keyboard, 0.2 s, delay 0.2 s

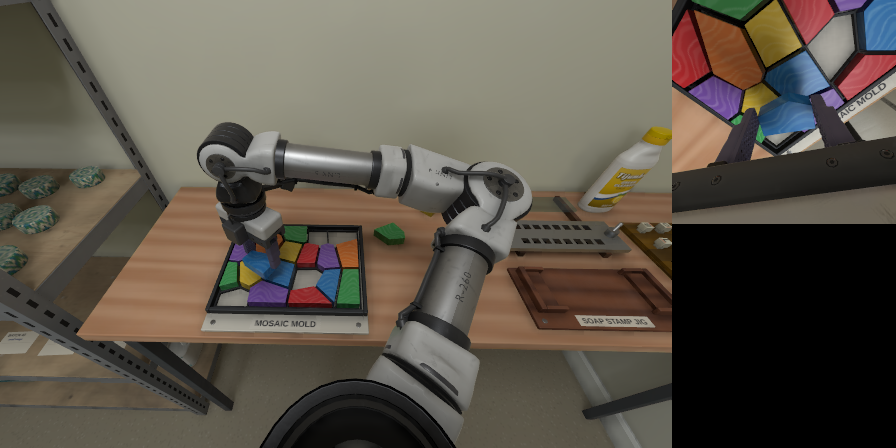R -147 413 326, 0 100 0, 84 0 -54, 58. Base. Camera 502, 0 71 71, 100 0 0

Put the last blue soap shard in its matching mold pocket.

> a19 f6 s16 q11 x3
